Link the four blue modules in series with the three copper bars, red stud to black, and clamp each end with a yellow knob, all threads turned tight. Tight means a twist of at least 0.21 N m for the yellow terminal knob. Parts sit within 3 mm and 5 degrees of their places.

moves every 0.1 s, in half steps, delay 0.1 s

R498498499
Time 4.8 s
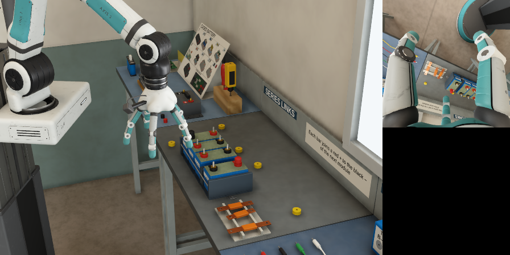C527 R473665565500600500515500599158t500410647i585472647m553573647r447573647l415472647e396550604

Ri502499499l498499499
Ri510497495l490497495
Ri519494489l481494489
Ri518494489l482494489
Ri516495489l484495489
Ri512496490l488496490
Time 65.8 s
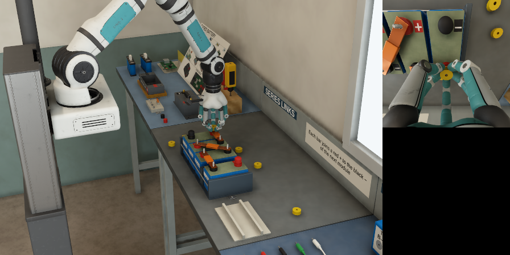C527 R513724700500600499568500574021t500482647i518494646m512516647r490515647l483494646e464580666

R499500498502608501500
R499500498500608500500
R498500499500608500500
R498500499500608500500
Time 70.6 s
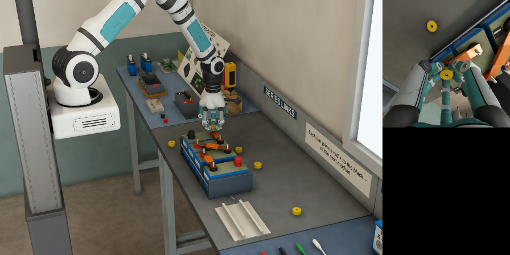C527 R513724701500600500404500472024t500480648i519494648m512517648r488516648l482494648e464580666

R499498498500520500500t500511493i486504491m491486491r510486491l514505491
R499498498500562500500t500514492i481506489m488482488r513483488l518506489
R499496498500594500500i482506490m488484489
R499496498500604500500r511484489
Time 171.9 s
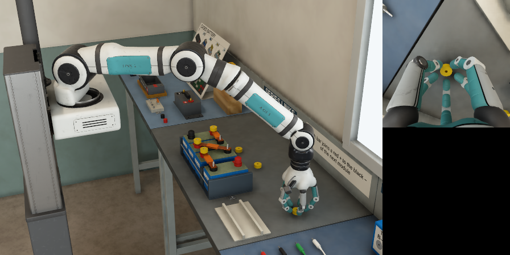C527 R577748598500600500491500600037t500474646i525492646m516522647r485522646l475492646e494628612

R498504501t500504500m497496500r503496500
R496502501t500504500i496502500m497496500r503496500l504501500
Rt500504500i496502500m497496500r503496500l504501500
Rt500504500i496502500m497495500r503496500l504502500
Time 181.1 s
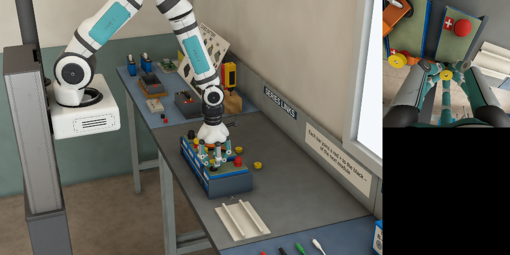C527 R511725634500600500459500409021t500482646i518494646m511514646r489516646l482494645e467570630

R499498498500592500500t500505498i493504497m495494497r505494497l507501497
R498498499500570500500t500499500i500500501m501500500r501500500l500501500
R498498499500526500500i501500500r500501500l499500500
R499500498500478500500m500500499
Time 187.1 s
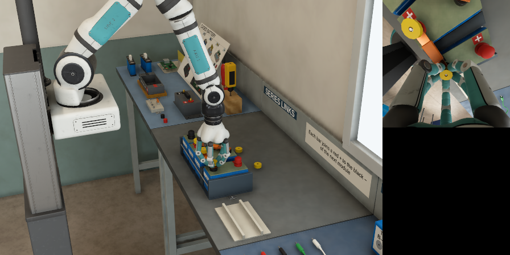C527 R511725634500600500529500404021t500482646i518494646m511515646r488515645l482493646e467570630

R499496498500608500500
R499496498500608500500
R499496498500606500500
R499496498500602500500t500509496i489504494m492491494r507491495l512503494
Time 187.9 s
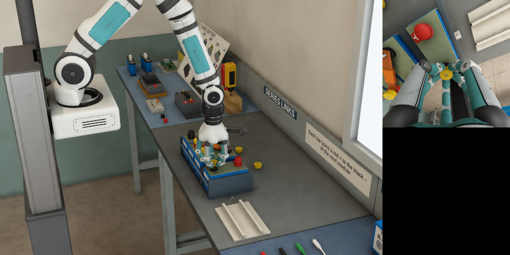C527 R511724634500600500410500456023t500481647i519493646m512516647r488516646l481494647e467570630

R499498498500424500500t500499499r499500499l500499499
R499498498500402500500t500497499i503499499m502502499r498502499l497499499
R499498498500394500500t500496500i503499500m502503500r499503500l496499500
R498498499500394500500i502499500m502503500r499503500l497499500
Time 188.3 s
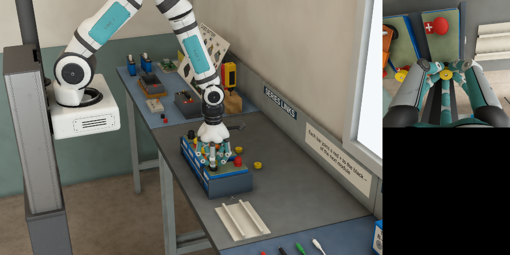C527 R512724634500600500441500419027t500479646i520493645m512517646r486517646l480493646e467570630

R498498499500394500500i501499501
R498500499500392500500i501500501r500501501l499500501
R499500498500392500500i501500501
R499498498502394501500
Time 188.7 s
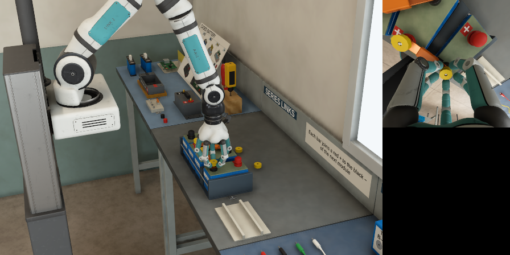C527 R512724634500600500517500401033t500476646i523492646m514520646r485520646l477492646e467570631

R499498498502394501500t500499500i501500500
R498498499501392498500
R498498499501392498500
R498498499500394500500
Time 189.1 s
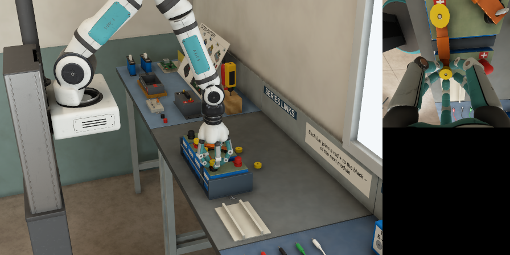C527 R512724634500600500582500443033t500475646i524492646m514520646r485520647l476492647e467570630

R499498498500394500500
R499500498500392500500
R498500499500392500500
R498498499500394500500
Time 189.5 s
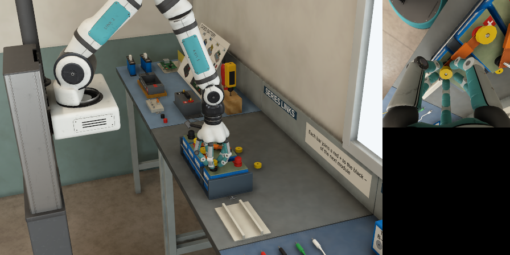C527 R512724634500600500598500519034t500475646i524492646m514520646r485520647l476492647e467570630

R498498499500394500500
R499498498500392500500
R499498498501392498500
R498498499501394498500
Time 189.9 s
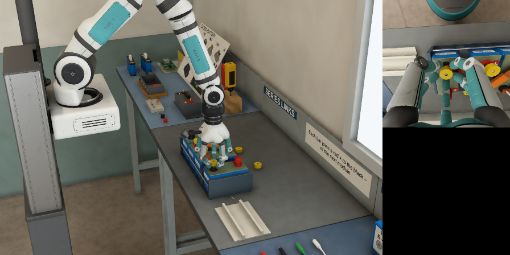C527 R511724634500600500555500584034t500475646i524492646m514520646r485520647l476492647e467570630

R496498499498394499500
R498498499498392499500
R499500498500392500500
R499500498500394500500
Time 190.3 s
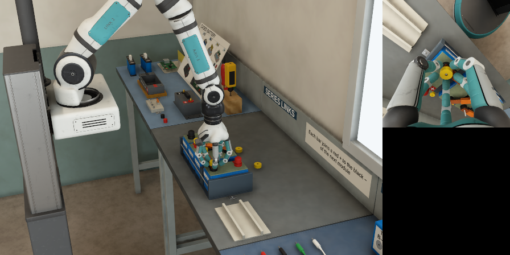C527 R511724634500600500479500598034t500475646i524492646m514520646r485520647l476492647e467570631

R499498498500394500500t500501500i499500500m500499500r501499500l502501500
R498498499500394500500t500504500i496501500m498497500r503496500l505502500
R498498499500396500500l505502500
R498498499500428500500t500504500i496501500m498497500r503496500l505502499
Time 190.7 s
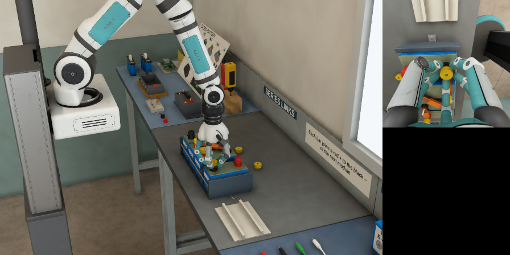C527 R511724634500600500415500553032t500476646i523493646m514520646r486519647l478493647e467570630

Rt500504500i495502500m498496500r503496500l506502499
Rt500504500m498497500r502498500l503501500
R499498498502500499500t500505500i500500499m499498500r501500499l500500499
R499500498t500503498i494502496m497496497r505494496l506502496
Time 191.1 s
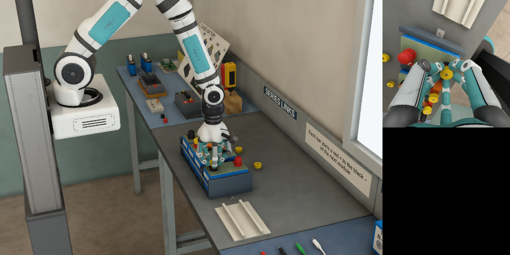C527 R511724634500600500403500524024t500480647i520494647m512517647r488516648l481494647e467570631

R499500498500500500500t500507495i487504492m493490493r509488492l513504492
Rt500510494i483505491m491487491r511485490l517505491
Ri484505492
R499498498500504500500t500510495m491488492
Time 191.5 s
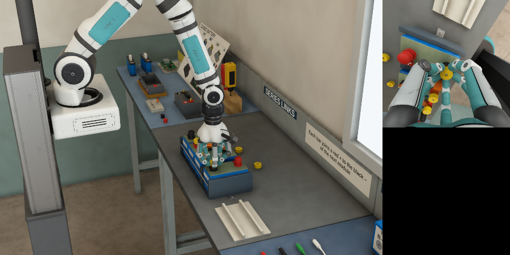C527 R511725634500600500403500524021t500482646i519494646m511515646r488515646l482494646e467570630

R499498498500536500500r511486491l516505491
R498498499500578500500t500511494i483506491m490487491r512485490l518505490
R498498499500600500500i483506490
R499498498500606500500
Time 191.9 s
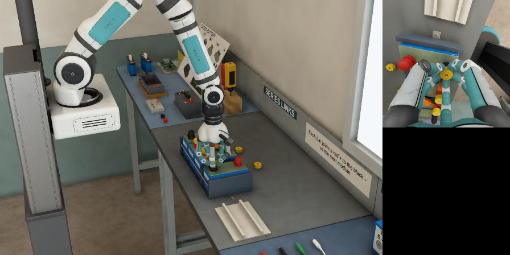C527 R511725634500600500413500550021t500482646i518494646m511515646r489515646l483495646e467570630

R499498498500608500500
R498498499500608500500
R498498499500606500500
R498498499500606500500
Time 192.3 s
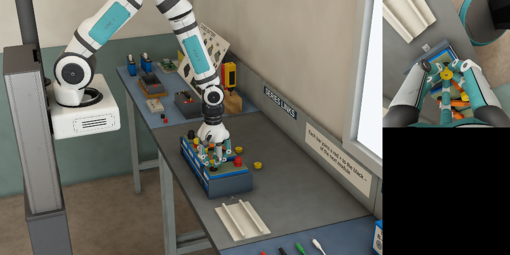C527 R511725634500600500475500597021t500482646i518494646m511515646r489515646l483495646e467570630

R498498499500608500500
R498498499500608500500
R498496499500608500500
R498496499500606500500
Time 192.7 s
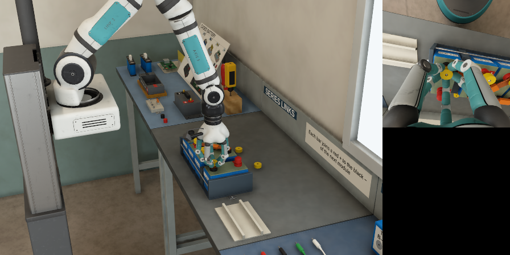C527 R511725633500600500551500586021t500482646i518494646m511515646r489515646l483495646e467570630

R498498499501606498500
R500498500501608498500
R500496500502608501500
R500496500502606501500
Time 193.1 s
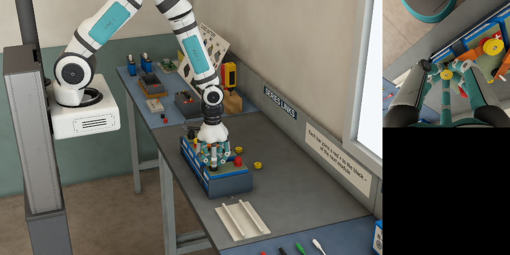C527 R511725634500600500597500523021t500482646i518494646m511515646r489514646l483495646e467570631

R500498500500606500500i483508490m489488491l518504490
R500496500500608500500
R501496498500608500500
R501496498501608498500
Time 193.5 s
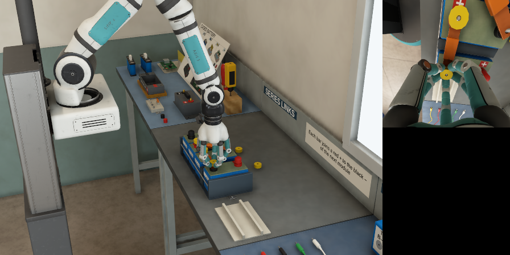C527 R511725634500600500585500447021t500482646i518494646m511515646r488514647l483494646e467570630

R501496498501608498500
R501496498500606500500
R501496498500606500500
R501496498500608500500i483506491r513486489
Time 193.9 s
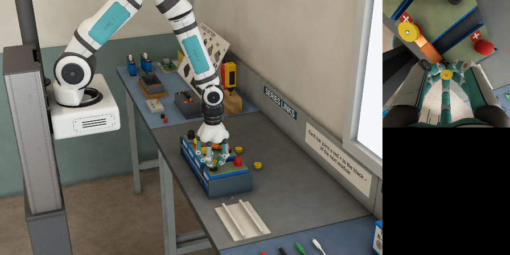C527 R511725634500600500521500402021t500482646i518494646m511515646r488514647l483494646e467570630

R499496498501608498500
R499496498501606498500
R499496498500606500500
R499496498500596500500t500506497i491503495m495493496r507493495l509502495
